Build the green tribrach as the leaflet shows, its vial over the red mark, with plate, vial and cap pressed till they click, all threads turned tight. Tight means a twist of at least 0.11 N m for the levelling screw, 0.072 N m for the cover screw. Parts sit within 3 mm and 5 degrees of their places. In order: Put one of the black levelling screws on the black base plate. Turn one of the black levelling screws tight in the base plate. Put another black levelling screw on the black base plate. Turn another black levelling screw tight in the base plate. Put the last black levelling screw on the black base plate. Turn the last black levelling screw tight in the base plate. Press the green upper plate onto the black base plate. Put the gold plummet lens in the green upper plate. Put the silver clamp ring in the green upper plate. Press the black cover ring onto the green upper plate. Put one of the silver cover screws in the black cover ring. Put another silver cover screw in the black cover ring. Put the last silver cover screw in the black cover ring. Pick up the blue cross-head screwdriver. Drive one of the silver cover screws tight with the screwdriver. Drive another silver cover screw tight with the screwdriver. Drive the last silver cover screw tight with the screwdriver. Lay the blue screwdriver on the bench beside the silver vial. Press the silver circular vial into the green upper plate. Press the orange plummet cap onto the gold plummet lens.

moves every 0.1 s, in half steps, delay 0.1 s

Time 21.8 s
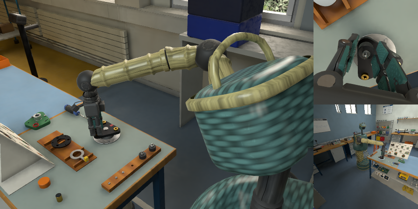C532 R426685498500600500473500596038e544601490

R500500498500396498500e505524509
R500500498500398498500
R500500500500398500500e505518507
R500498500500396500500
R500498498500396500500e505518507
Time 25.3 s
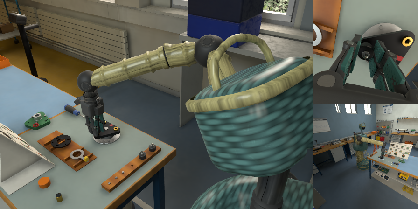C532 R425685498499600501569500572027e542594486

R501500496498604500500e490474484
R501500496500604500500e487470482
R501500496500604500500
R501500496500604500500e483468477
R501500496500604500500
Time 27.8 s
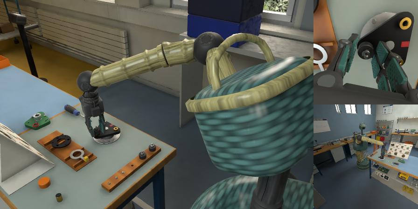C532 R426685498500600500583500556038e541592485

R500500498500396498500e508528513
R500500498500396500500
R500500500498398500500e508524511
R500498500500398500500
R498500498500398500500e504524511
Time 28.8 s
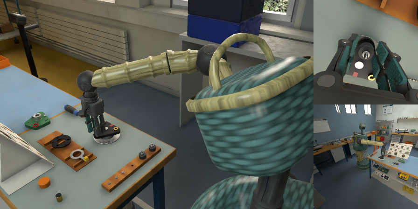C532 R426686498500600500415500553038e545606492

R500500498500398500500e503518507
R498500498500398500500e501524508
R500500500500402500500
R500500500500418500500
R500498498500438500500e501514504
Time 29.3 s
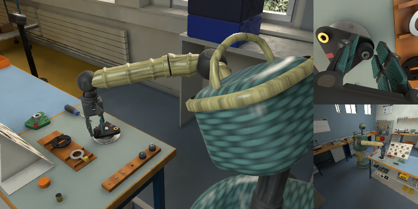C532 R426685498500600500409500459038e545610494

R500498498500466500500
hold
hold
R498498498500502500462
hold
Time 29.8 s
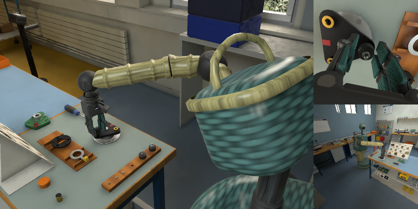C532 R426685498500600500424500435038e546612494

hold
hold
R500500500502510500500
R500500500502546500500
R500500500500582500500e497486495
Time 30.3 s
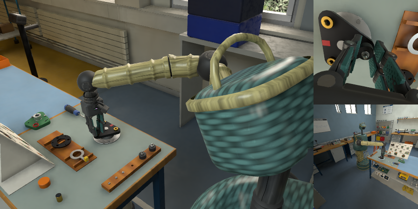C532 R426685498500600500419500442027e546611494

R500500500500596500500
R500500500500600500500e497486495
R500500500500600500500
R502500500500600500500e497482493
R502500498500600500500e497488495
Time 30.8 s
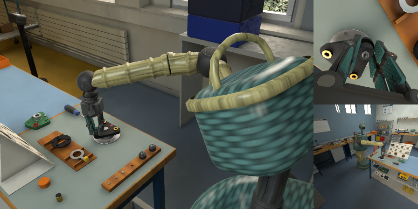C532 R425685498500600500405500530027e545606492

R502500498500598500500
R502500498500600500500e497478491
R502500498500602500500
R502500498500604500500e495480491
R502500498500604500500
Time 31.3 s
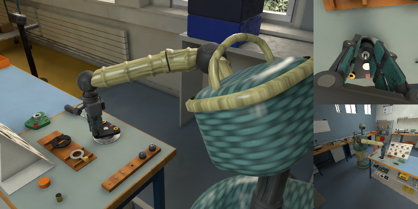C532 R425685498500600500471500596027e544601490

R503500496500604498500e493478491
R503500496500604498500
R503500496500604500500e492472487
R503500496500604500500e492476487
R503500496500604498500
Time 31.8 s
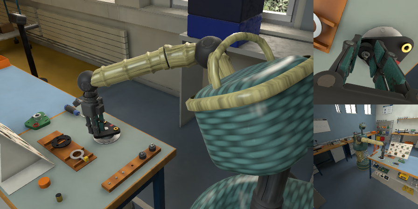C532 R425686498499600500557500582027e542595487

R503500496500604500500e488472484
R501500496500604500500
R501500496498604500500e486472484
R501500494498604500500
R501500494500604500500e485468479
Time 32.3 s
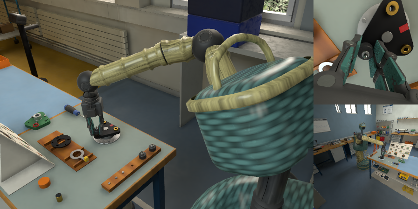C532 R426686498500600500599500486027e538586482

R501500494500606500500
R501500496500604500500e482466475
R501500496500574500500
hold
R501500496500510500500
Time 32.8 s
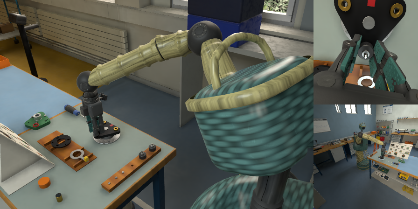C532 R426686498500600500558500419027e535579477

hold
hold
R501500496500500500511
hold
hold
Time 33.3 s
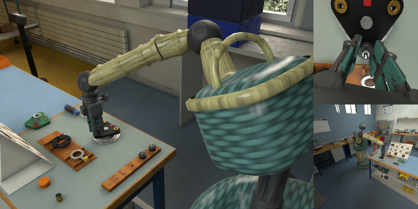C532 R426686498500600501557500418027e534579477

hold
R500498500500498500500
R500498500500472500500
R500500500500438500500e513526518
R500500498500418500500
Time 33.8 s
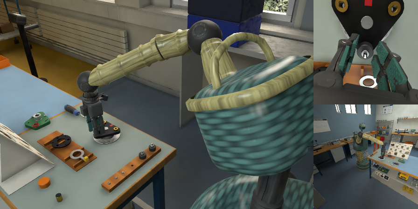C532 R426685498500600501569500427038e536581478

R500502500500412498500e515532523
R500498500500412498500
R500500498500412500500e513530520
R500500498500412500500
R500500500500414500500e510528516
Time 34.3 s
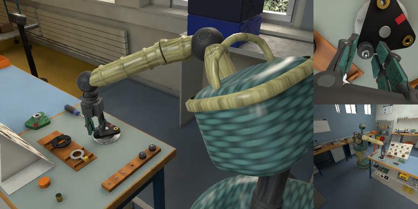C532 R426686498500600501600500503038e540589484

R498500500500414500500
R500500500500414500500e508526515
R500498498500420498500
R500500498500432498500e505518509
R498500498500458500500
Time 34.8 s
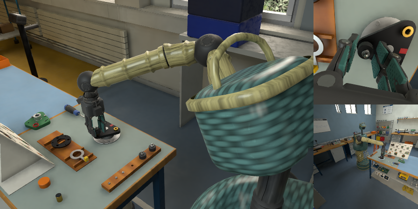C532 R426686498500600500572500569038e542594487

R500500500500484500500
hold
R500498498500500500462
hold
hold
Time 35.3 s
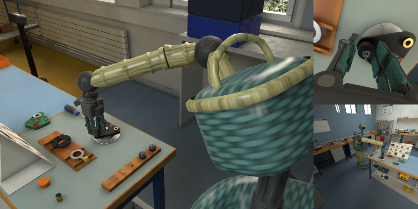C532 R426686498500600500558500582032e542596487

hold
R498500498500502500500
R498500498500532500500
R498500498500572500500e493484491
R500500498500596500500
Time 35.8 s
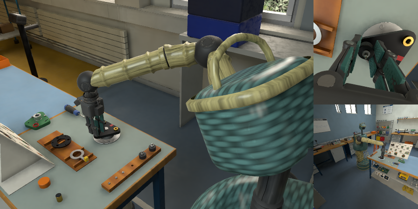C532 R426686498500600500565500576027e542595487

R501500496500604500500e490474486
R501500496500604500500
R501500496500606500500e489470482
R501498496500604500500
R500498498500604500500e485466477
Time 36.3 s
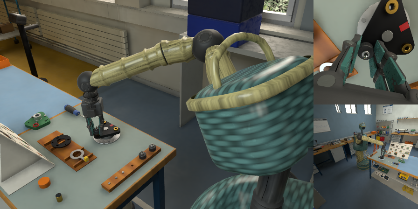C532 R426686498500600500600500494028e539588483

R501498496500604500500
R501498496500604500500e482466475
R501498496500574500500
R501498496498534500500
hold
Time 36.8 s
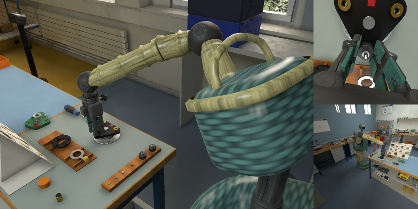C532 R425686498500600501559500419027e535579477

hold
R501498496500502500511
hold
hold
R500500500
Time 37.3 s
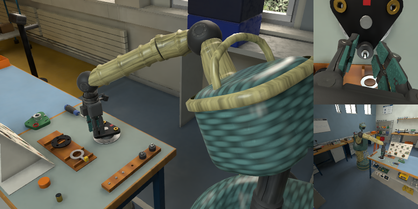C532 R426686498500600501557500418038e535579477

R500500500500488500500
R500500500500454500500e510518514
R500500498500426500500
R500500500500414500500e515532523
R500498500500412500500
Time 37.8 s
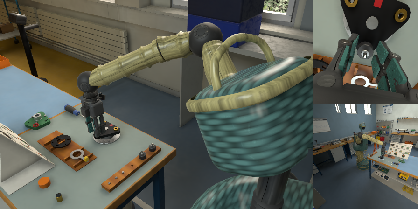C532 R426686498500600500579500439038e536582479

R500500500500412498500e513530520
R500500500500412498500
R500500500500414500500e512526516
R500500498500414500500
R500500498500412500500e510528516
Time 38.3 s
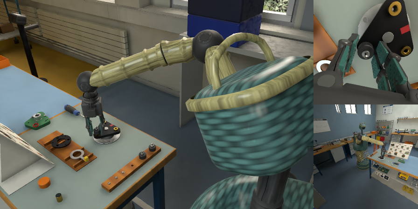C532 R426686498500600500596500527038e541591485

R498498498500416500500
R500500500500428500500e506522511
R500498500500444500500
R500500498500470498500
hold
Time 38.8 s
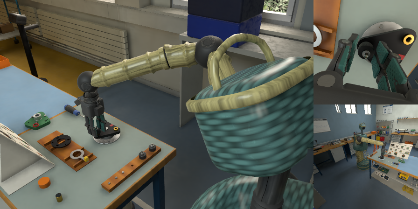C532 R426686498500600500559500581038e542596487

R498500498500500500500
R500498500500502500462
hold
R500498498500500500500
hold
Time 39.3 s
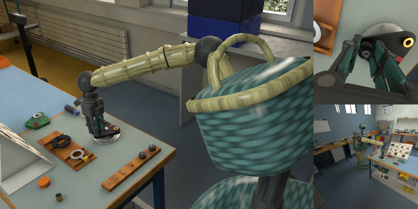C532 R426686498501600500558500581028e542596487

R498500500500512500500
R498500498500550500500e497490495
R500500498500586502500
R500500498500602502500e494474487
R500500498500604500500e490474484
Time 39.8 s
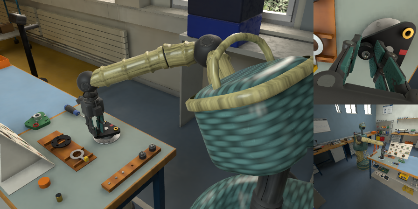C532 R426686498500600500582500558028e541593486

R501500496500604498500e487472482
R501500496500604500500
R501498496500602500500e487468480
R500498498500604500500
R501498496500604500500e481466477
